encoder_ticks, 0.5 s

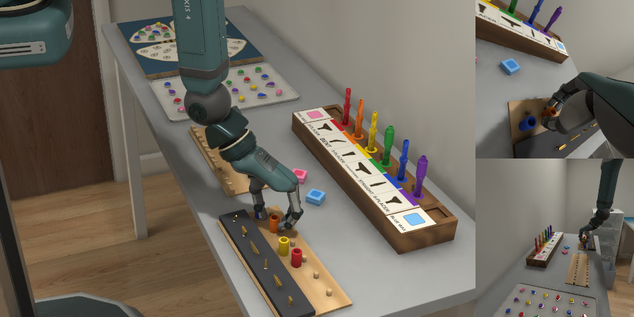R joints 37 60 116 -34 0, 459 -279 36, 0 0 -100, 80 -60 0, 23, tips 15 28 124, 21 66 126, 4 66 125. Torso joints 776. Base. Camera 211 -1149 747, 17 82 -55, 98 -21 -1
2466,2734,3370,1666,2046,23,15,28,124,21,66,126,4,66,125,776,0,0,2048

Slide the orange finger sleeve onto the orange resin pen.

2466,2733,3370,1666,2046,0,15,32,125,21,57,126,4,56,125,776,0,0,2048
